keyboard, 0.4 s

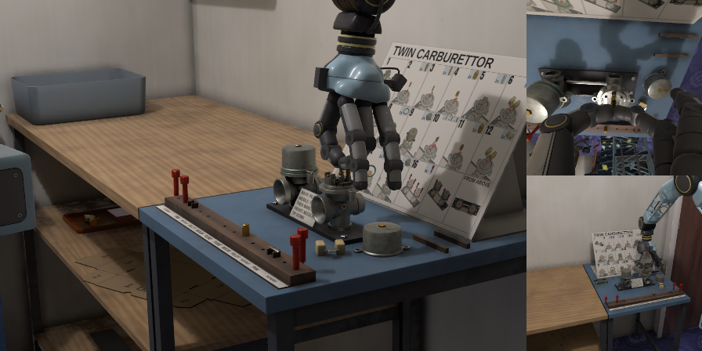R 116 322 1347, -13 99 -7, 46 0 -89, 0, tips 0 -12 158, 30 100 173, 0 8 161, -30 100 174. Base. Camera 1232, -1 24 97, 100 3 0

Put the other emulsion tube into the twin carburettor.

> z4 thumb 0 -8 2 index 0 12 -7 middle 0 10 3 ring 0 12 -7
